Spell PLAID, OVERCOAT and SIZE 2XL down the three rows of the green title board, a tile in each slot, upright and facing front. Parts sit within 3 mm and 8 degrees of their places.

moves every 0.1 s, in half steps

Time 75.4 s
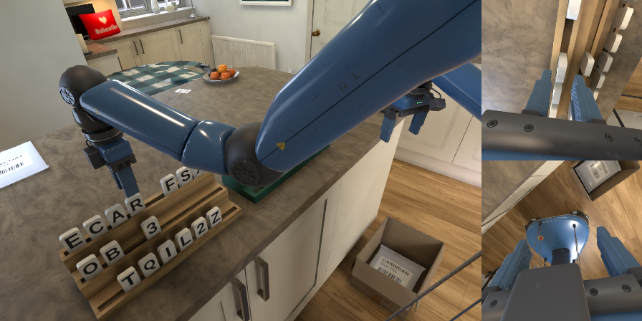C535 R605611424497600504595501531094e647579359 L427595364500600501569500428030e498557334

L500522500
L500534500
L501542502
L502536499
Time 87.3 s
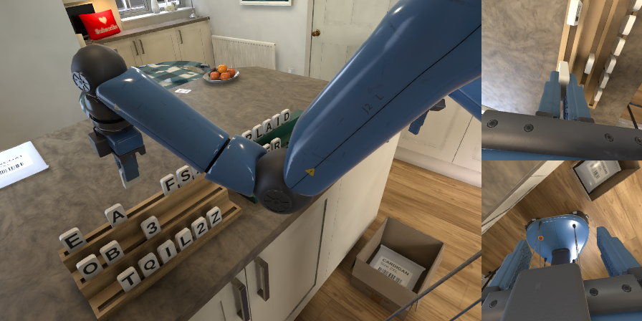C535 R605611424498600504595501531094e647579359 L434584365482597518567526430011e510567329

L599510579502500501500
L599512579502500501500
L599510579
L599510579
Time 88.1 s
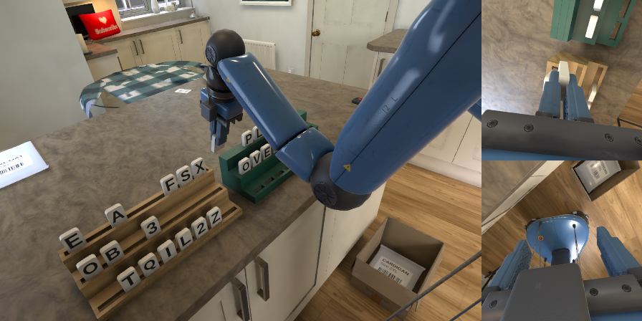C535 R605611424498600504595501531094e647579359 L478588400480596520567528431011e533574337

L597508580496500495500
L595508580496502495500
L595508580496502493500
L595508580493500492500
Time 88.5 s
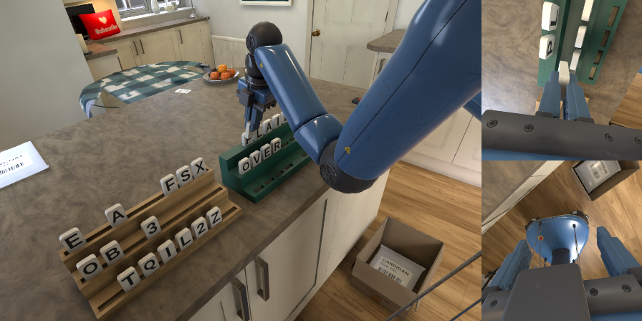C535 R605611424498600504595501531094e647579359 L500590418484597516568523430011e538572345

L593508581491500492500
L590512578491500490500
L574522566490500486500
L552530549487500483500
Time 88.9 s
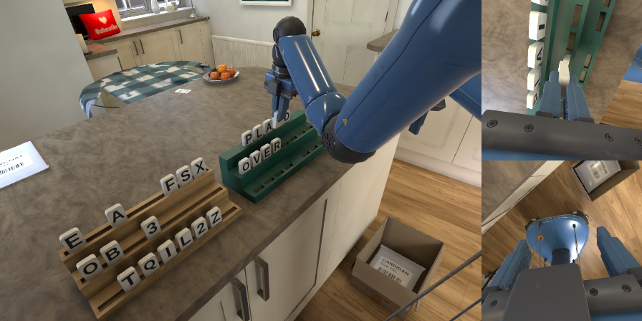C535 R605611425498600504595501531094e647579359 L520594435491599508569512429011e542566359

L528528529487500485500
L508524514490500488500
L501514504496500493500
hold
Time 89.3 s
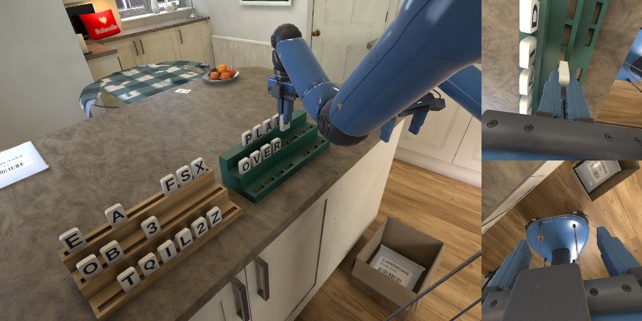C535 R605611425498600504595501531094e647579359 L523599439500600500570500428011e541562364

L499498498
hold
L500500500
L500510500
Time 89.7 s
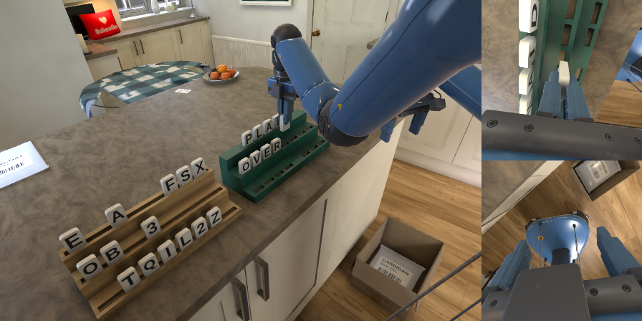C535 R605611424497600504595501531094e647579359 L523599439500600500570500428011e541562364

L498524499
L498542499
L500554500
L500548500
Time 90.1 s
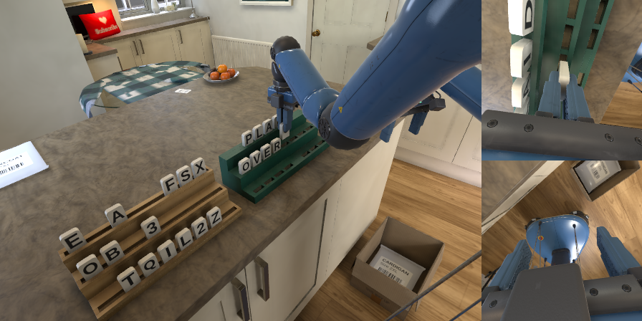C535 R605611424498600504595501531094e647579359 L523608439500600500570500428011e541563363

L500536500
L500526500
L502520499
L501516498
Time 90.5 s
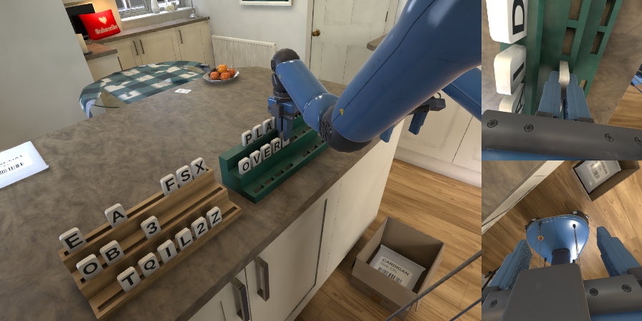C535 R605611424497600504595501531094e647579359 L523614439500600500570500428011e542564362

L499514498
L500508500
L500502500
hold
hold
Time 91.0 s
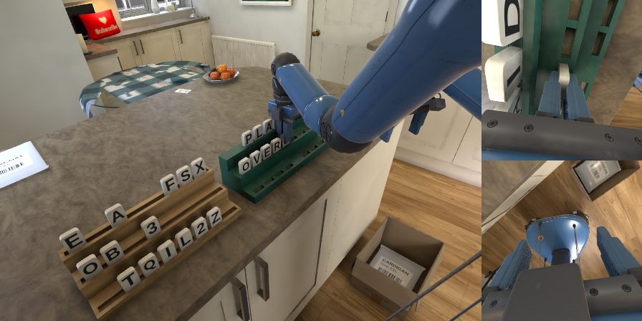C535 R605611424497600504595501531094e647579359 L523616439500600500570500428011e542564361

L500500500500500500519
hold
hold
hold
hold
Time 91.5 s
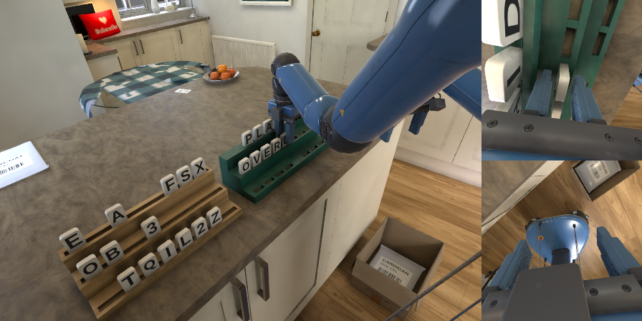C535 R605611424498600504595501531094e647579359 L523616439500600500570500428030e542564362

hold
L500492500
L500480500
L496466495
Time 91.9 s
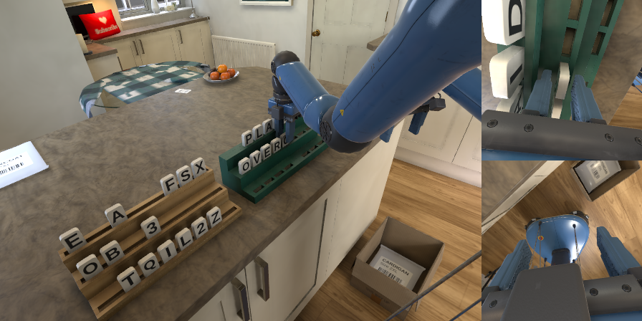C535 R605611424498600504595501531094e647579359 L523614439500600500570500428030e542564362

L488450489
L471448471501500502500
L444460446504500505500
L423476425506500507500
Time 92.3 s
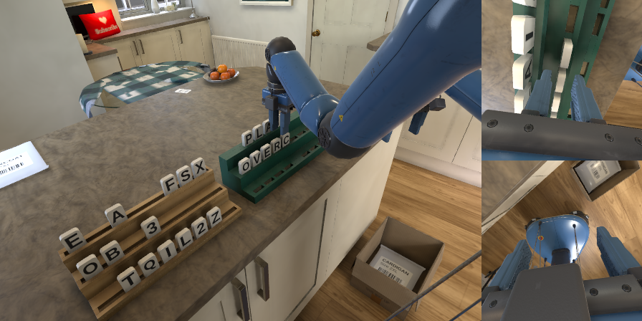C535 R605611425497600504595501531094e647579359 L516604433498600502570503428030e540566357

L412486414506500507500
L408492408506500505500
L406494409504500505500
L409494410504500505500
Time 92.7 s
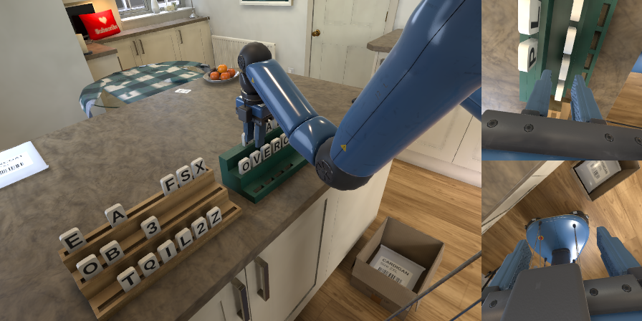C535 R605611424497600504595501531094e647579359 L496602413494600507569509428030e536572344

L409494410504500505500
L406494409
L406494407501500504500
L406494409
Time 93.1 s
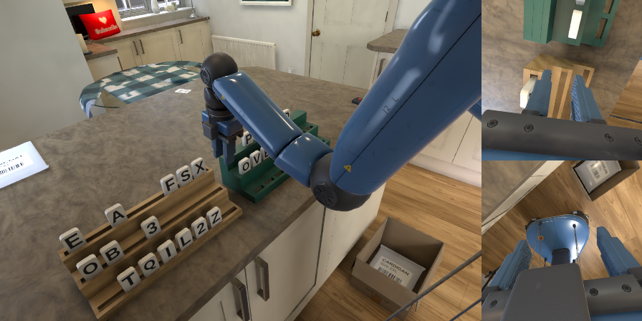C535 R605611424497600504595501531094e647579359 L475600393491599510569513429030e531574334

L406494409
L406492409
L407492411
L407494411498500501500
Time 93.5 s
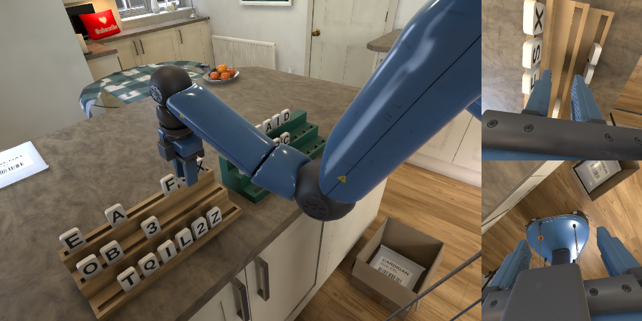C535 R605611424497600504595501531094e647579359 L455599373491599510569513429030e523573330

L406492409498500499500
L406492409495500497500
L406492409495500497500
L406494409493500496500
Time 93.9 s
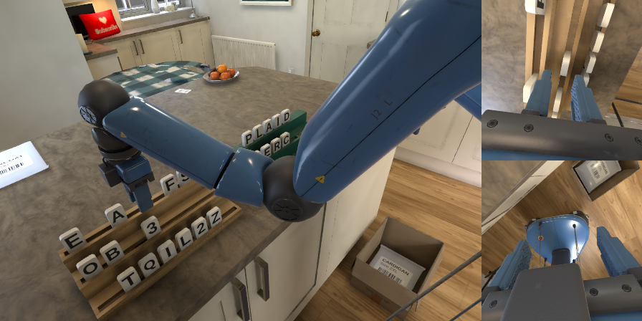C535 R605611424497600504595501531094e647579359 L434597353494599508569510428030e509567325

L409494410492500494500
L415496419492500494500
L429502431489500493500
L450508450
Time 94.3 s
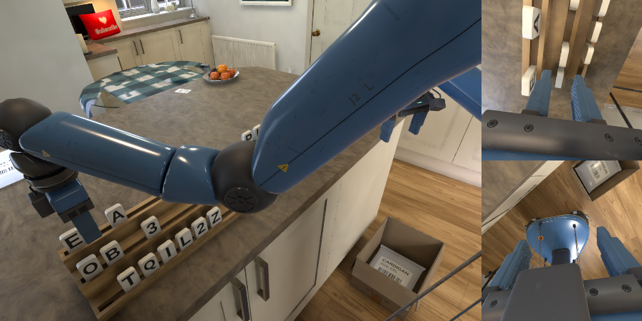C535 R605611424497600504595501531094e647579359 L415597335500600502569501428030e493556321

L471514473496500499500
L486514489
hold
hold
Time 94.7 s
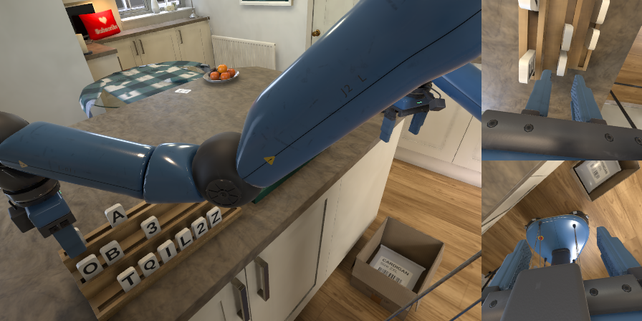C535 R605611424498600504595501531094e647579359 L411600331500600500569500428030e489553320

hold
hold
L500514500
L500532500
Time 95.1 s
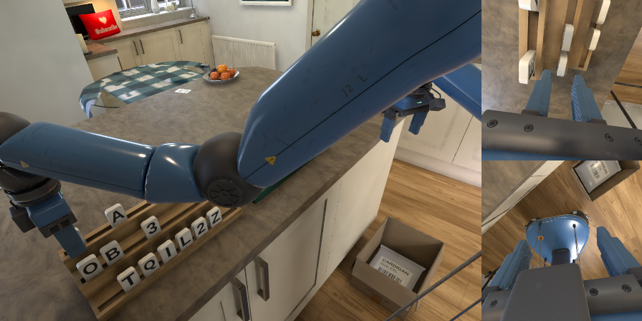C535 R605611424498600504595501531094e647579359 L411601331500600500569500428030e489553320

L500554500
L502566499
L502556499
L500536500500498500470
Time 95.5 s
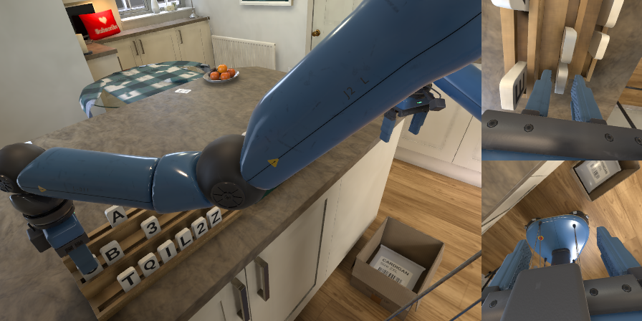C535 R605611424498600504595501531094e647579359 L411614331500600500569499428030e490554320

L500518500
L500508500
hold
hold
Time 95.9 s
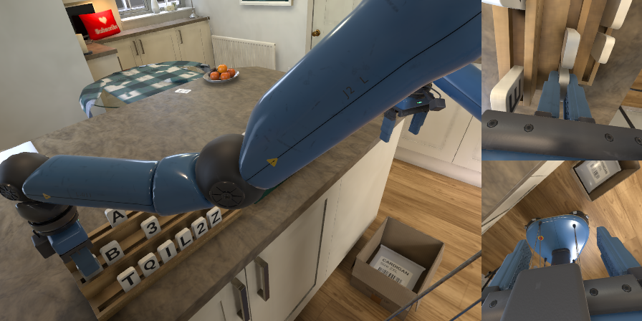C535 R605611424498600504595501531094e647579359 L411617331500600500570499428011e490553320

hold
hold
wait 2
L500486500
L500470500
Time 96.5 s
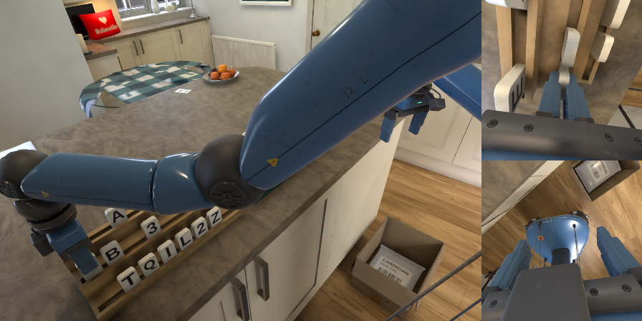C535 R605611424498600504595501531094e647579359 L411614331500600500570500428011e490554320

L502448499503500503500
L502428499506500507500
L509420502509500508500
L517426508511500507500
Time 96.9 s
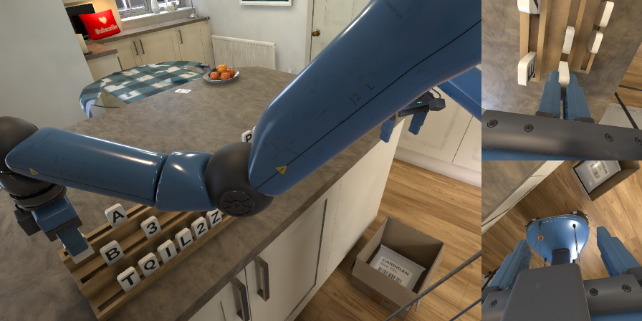C535 R605611424498600504595501531094e647579359 L412599331495600505570507428011e493556319

L536444529511500507500
L560466553508500506500
L580486574508502506500
L593498587509502508500
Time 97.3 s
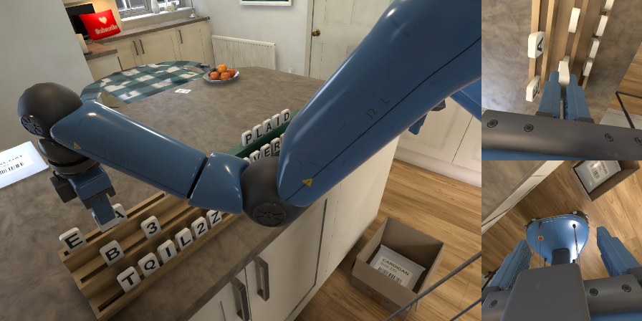C535 R605611424498600504595501531094e647579359 L426592344489599512568516429011e503564321

L596504590506500507500
L596504590506500505500
L596504590505500503500
L596504590504500501500
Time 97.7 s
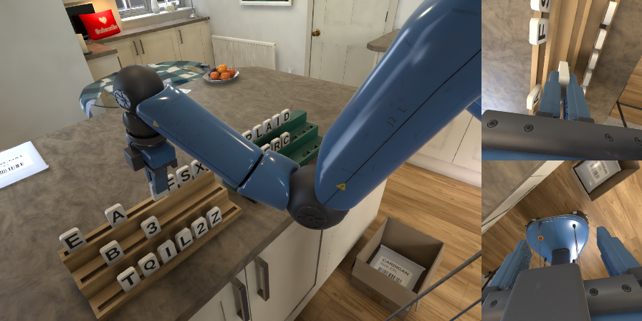C535 R605611424498600504595501531094e647579359 L448593364484598515568522430011e520572326

L594504591
L594504591
L594504591
L594504591
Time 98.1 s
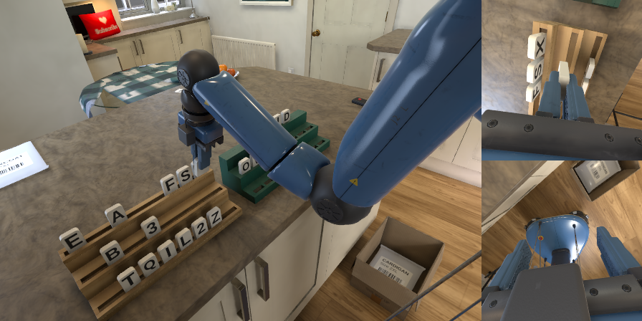C535 R605611424498600504595501531094e647579359 L468593384484598515568522430011e530575330

L594502593
L594502591
L594502591
L592504592499500496500
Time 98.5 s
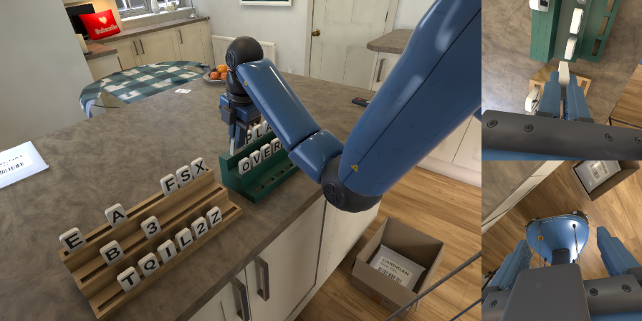C535 R605611424498600504595501531094e647579359 L489594404485598515568522430011e536575336

L592504592
L592502592499500496500
L592500592497500497500
L592500592496502495500
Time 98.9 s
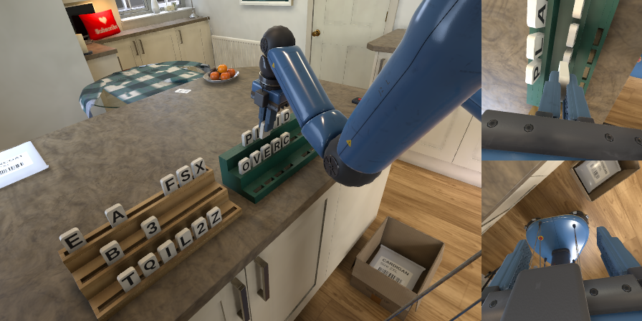C535 R605611424498600504595501531094e647579359 L510594425487598512568518429011e540572347

L592502592496502493500
L587504589493500490500
L575508578490500488500
L559512564490500488500
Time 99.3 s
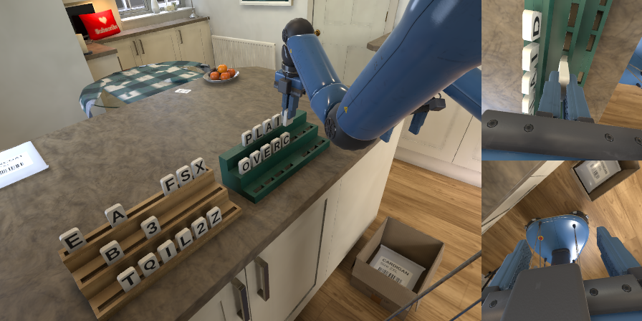C535 R605611425498600504595501531094e647579359 L528596443494600505569508428011e544563363

L535516542490500488500
L516516520490500488500
L505510509
L499502502499500498500
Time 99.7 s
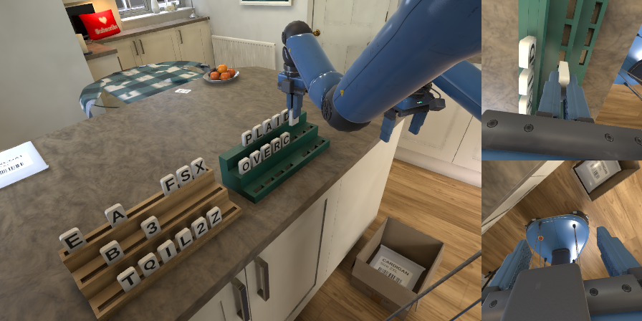C535 R605611425498600504595501531094e647579359 L532599447500600500570500428011e544558370

L499498498
hold
L500502500
L500510500
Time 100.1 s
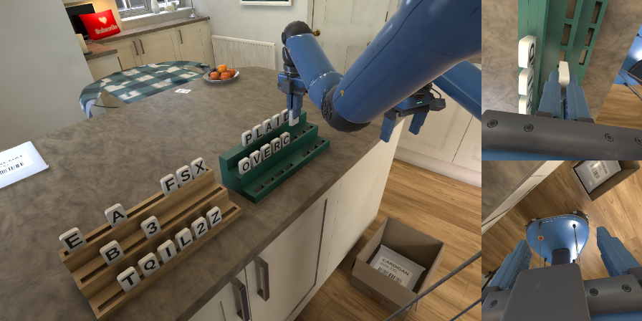C535 R605611424497600504595501531094e647579359 L531599447500600500570500428011e544558370

L500522500
L500542500
L500556500
L500548500
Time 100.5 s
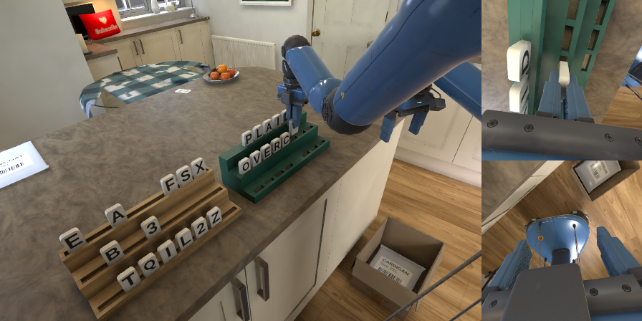C535 R605611424498600504595501531094e647579359 L531609447500600500570500428011e544559369

L500536500
L500526500
L500520500
L499516498
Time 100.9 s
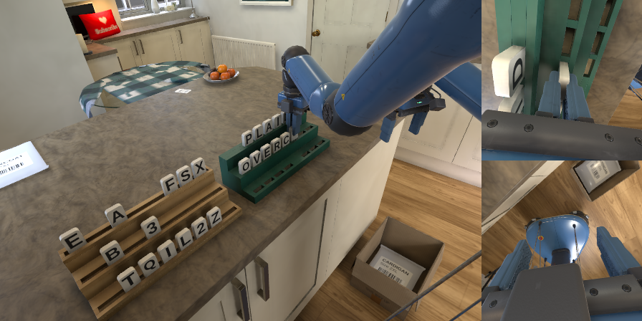C535 R605611424497600504595501531094e647579359 L531615447500600500569500428011e544559369

L499514498
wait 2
L500500500
hold
L500500500500500500519
hold
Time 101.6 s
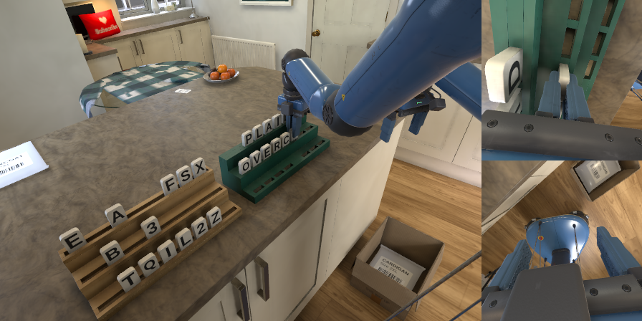C535 R605611424497600504595501531094e647579359 L531617447500600500570500428011e544559368

hold
hold
hold
hold
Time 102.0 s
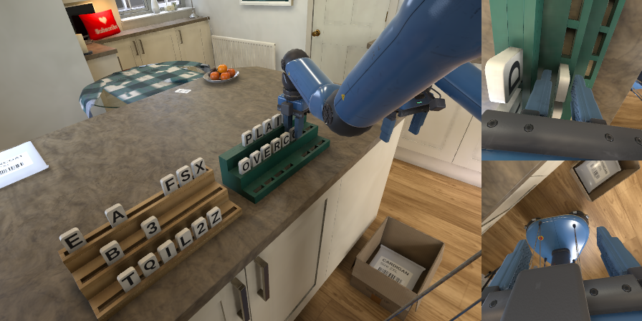C535 R605611424498600504595501531094e647579359 L531617447500600500570500428030e544559368

L502496499
L502486499
L498472499
L489452491
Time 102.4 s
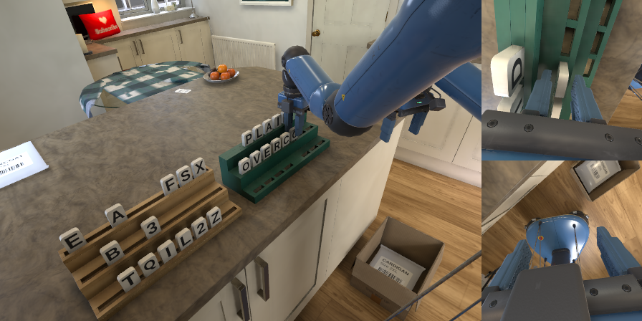C535 R605611424497600504595501531094e647579359 L531613447500600500570500428030e544559368

L475438478
L450444457502500501500
L423460437504500505500
L407476425504500507500
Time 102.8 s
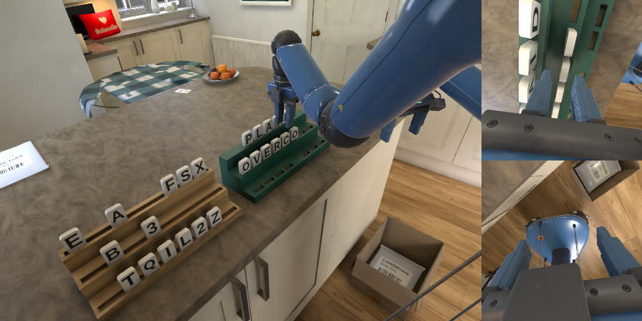C535 R605611425497600504595501531094e647579359 L521602439498600502569503428030e541563362

L398486418507500508500
L397492414506500507500
L398492416506500505500
L398490418504500505500
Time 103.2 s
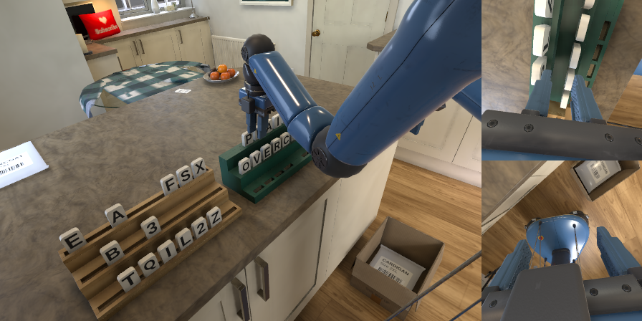C535 R605611424497600504595501531094e647579359 L498599420494599508569510428030e535570349

L398490418
L398492418501500504500
L398492416
L398490416501500504500
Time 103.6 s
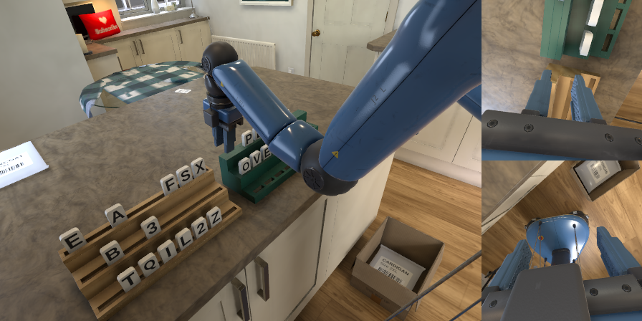C535 R605611424497600504595501531094e647579359 L475597402492599510569513428030e528571341

L398488418
L398490418
L398490416498498501500
L398488418498498499500
